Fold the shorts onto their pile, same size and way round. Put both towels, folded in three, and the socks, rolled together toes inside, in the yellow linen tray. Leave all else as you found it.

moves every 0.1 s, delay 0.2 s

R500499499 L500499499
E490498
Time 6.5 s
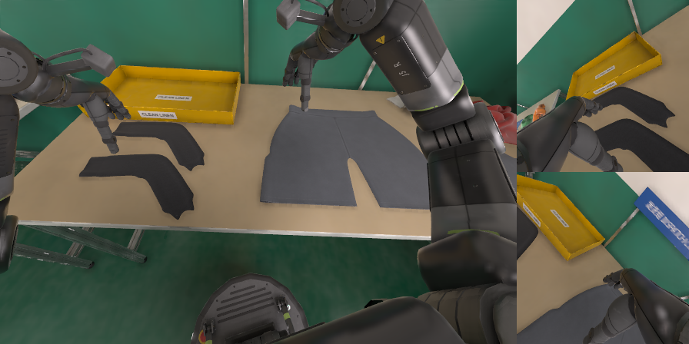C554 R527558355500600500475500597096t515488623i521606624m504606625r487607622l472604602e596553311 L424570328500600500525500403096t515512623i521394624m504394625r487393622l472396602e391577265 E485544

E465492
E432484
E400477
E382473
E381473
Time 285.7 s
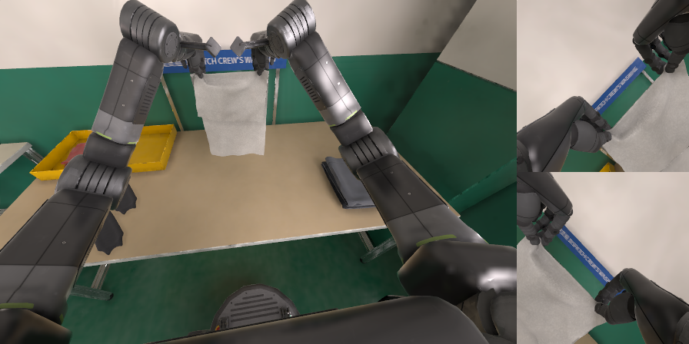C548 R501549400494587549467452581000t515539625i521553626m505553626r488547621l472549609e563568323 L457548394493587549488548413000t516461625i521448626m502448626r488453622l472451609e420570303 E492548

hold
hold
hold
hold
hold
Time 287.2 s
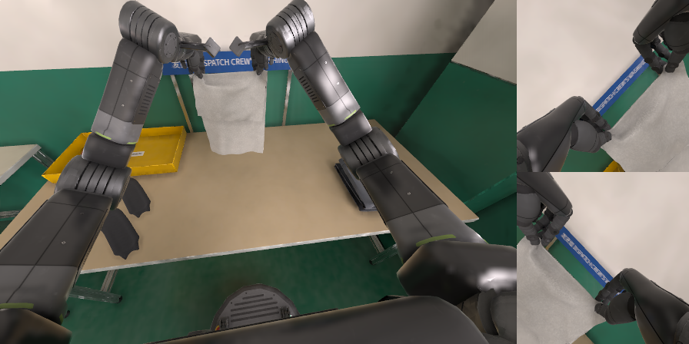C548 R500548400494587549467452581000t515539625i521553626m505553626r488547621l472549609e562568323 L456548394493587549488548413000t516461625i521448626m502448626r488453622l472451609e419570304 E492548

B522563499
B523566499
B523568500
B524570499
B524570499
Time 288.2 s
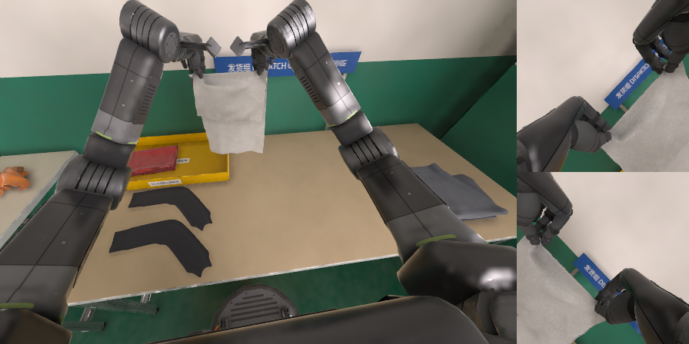C548 R501549400494587549467452581000t515539625i521553626m505553626r488547621l472549609e563568323 L457548394494587549488548413000t516461625i521448626m502448626r488453622l472451609e420570303 E492548

B519555500
B517549500
B515545500
B513539499
B511532499
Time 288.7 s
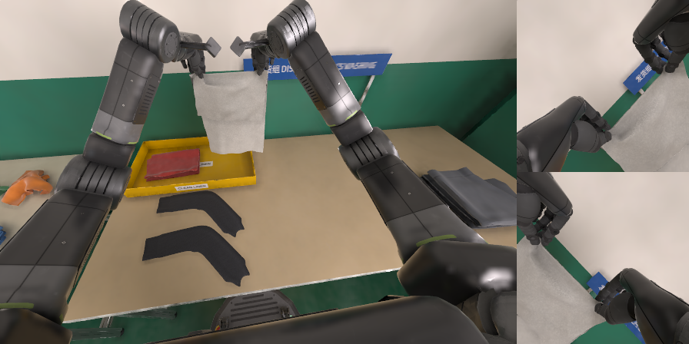C548 R501549400494587549467452581000t515539625i521553626m505553626r488547621l472549609e564568323 L457549394494587549489548413000t516461625i521448626m502448626r488453622l472451609e421570303 E492548

B508525500
B506517500
B503510500
hold
hold
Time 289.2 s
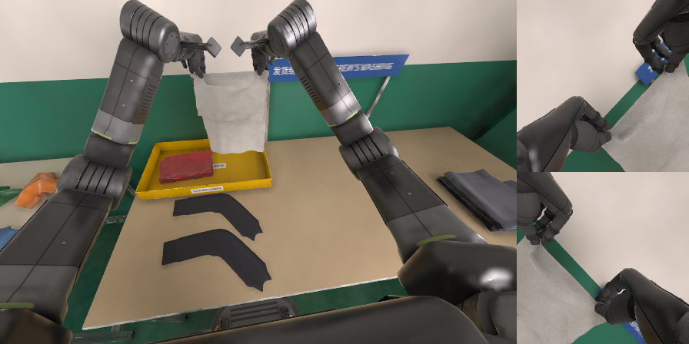C548 R501549400494587549467452581000t515539625i521553626m505553626r488547621l472549609e564568323 L457549394494587549489548413000t516461625i521448626m502448626r488453622l472451609e421570303 E492548

hold
hold
hold
R499499499 L499499499
hold
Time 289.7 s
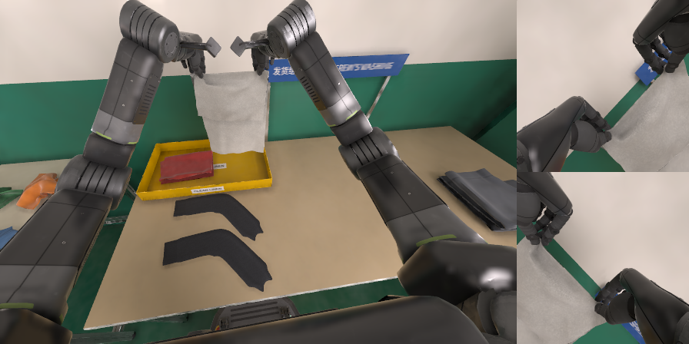C548 R501548400494587549467452581000t515539625i521553626m505553626r488547621l472549609e562568323 L457548394493587549488548413000t516461625i521448626m502448626r488453622l472451609e420570304 E492548

R499500496 L499499496
R497502493501500500500 L497502492501500500500
R494506488502499500500 L495507488502499500500
R492510484503499501500 L494511484503499500500
R492514482503499501500 L495515482503499500500
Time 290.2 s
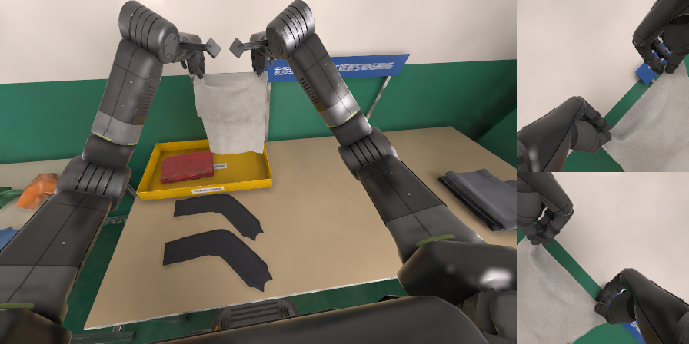C548 R500549399494587549467452581000t515539625i521553626m505553626r488547621l472549609e563569323 L456549393493587549488548413000t516461625i521448626m502448626r488453622l472451609e419571303 E492548

R496516483503499500500 L498517483503500500500
R500518485503499500500 L501518485503500500500
R502520487503500500500 L502520487503500501500
R502521489502500500500 L503521488
R501520490502500501500 L502520490502500501500
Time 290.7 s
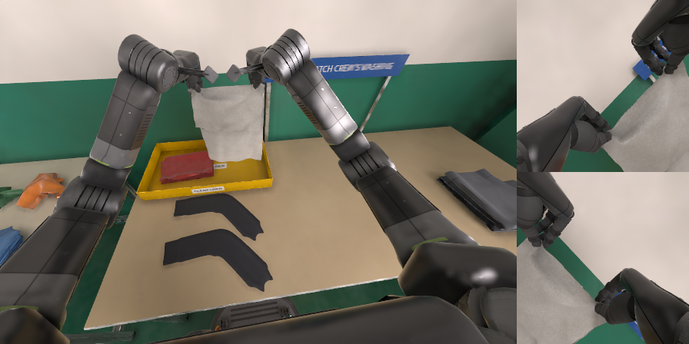C548 R498556392492584554466447578000t515539625i521553626m505553626r488547621l472549609e566578320 L455557386493584554490553416000t516461625i521448626m502448626r488453622l472451609e414581298 E492548

R501517492 L501517492502500500500
R501513494501500500500 L501513495
R501508497 L501508497
hold
hold
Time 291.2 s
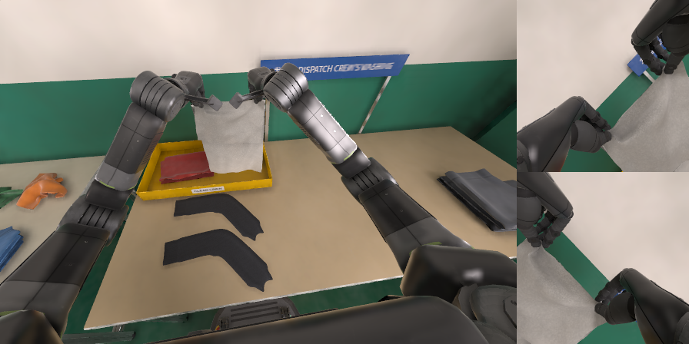C548 R498566388492582556467445576000t515539625i521553626m505553626r488547621l472549609e569586317 L455566382492582557489556418000t516461625i521448626m502448626r488453622l472451609e412590293 E492548

hold
hold
R500498498
R500498497 L500498498
R500498498501500500500
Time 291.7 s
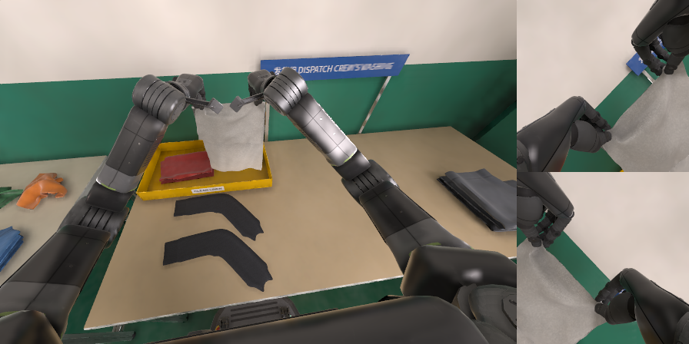C548 R498567388492582556466445576000t515539625i521553626m505553626r488547621l472549609e570587316 L455567382492582556489556418000t516461625i521448626m502448626r488453622l472451609e412591292 E492548

hold
hold
hold
hold
hold
